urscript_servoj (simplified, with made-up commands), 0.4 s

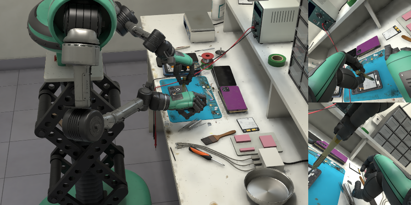R joints -7 32 -49 108 112 50 -86, 398 -94 815, 62 1 -79, 79 2 62, 16, tips 17 25 106, 17 68 107, 6 44 74, -10 41 66, -21 39 60. L joints 29 18 -69 116 -9 -107 79, 356 4 890, 3 7 -100, -96 -27 -4, 5, tips 15 -38 124, 24 -57 125, 7 -58 125, -10 -43 56, -22 -42 51. Torso joints 340. Base. Camera 75 -1509 1888, 9 81 -58, 99 -12 -1
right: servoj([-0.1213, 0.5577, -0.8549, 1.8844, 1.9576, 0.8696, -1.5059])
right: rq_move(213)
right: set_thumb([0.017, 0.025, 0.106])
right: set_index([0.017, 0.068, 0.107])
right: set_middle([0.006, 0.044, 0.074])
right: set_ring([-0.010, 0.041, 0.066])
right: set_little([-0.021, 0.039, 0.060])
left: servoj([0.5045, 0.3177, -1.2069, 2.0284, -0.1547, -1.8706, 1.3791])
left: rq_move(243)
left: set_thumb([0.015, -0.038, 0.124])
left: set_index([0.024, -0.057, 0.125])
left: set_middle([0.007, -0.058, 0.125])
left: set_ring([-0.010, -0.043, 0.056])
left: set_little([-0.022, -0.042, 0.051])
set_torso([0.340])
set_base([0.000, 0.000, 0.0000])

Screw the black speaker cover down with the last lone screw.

right: set_thumb([0.017, 0.025, 0.107])
right: set_index([0.017, 0.068, 0.108])
left: servoj([0.5023, 0.3182, -1.2084, 2.0247, -0.1565, -1.8664, 1.3809])
left: rq_move(255)
left: set_thumb([0.016, -0.047, 0.121])
left: set_index([0.023, -0.051, 0.123])
left: set_middle([0.007, -0.054, 0.124])
set_base([0.000, 0.000, 0.0001])
